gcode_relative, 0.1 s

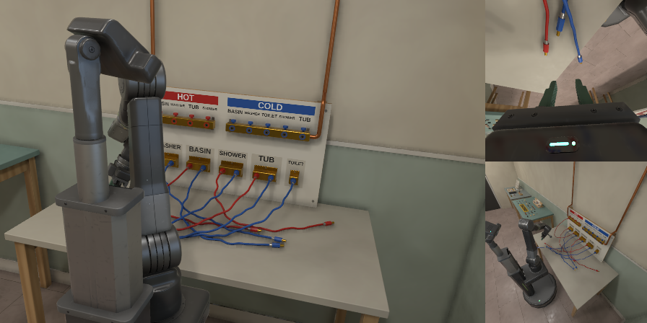R 298 286 968, -31 38 -87, -81 -59 3, 36. Base. Camera -701 -380 1531, 92 19 -34, 23 -97 6

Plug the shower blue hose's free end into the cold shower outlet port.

G91 G1 X-13.5 Y-0.3 Z-15.0 A0.2 B-0.2 C4.9 S36.3
